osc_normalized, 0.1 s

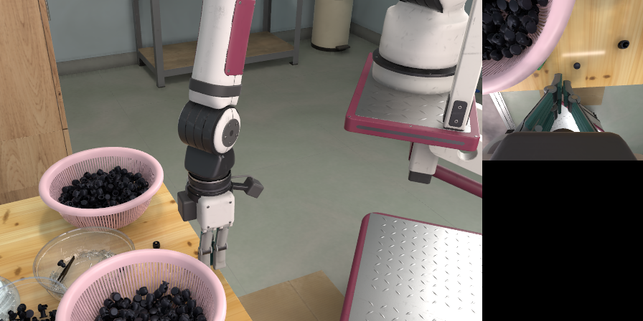R 609 407 34, 1 1 -100, 66 -76 -1, 1. Camera 367 989 608, 27 -81 -52, -95 -32 2

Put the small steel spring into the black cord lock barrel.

[0.104, -0.017, 0.014, 0.000, 0.000, 0.000, 1.00]
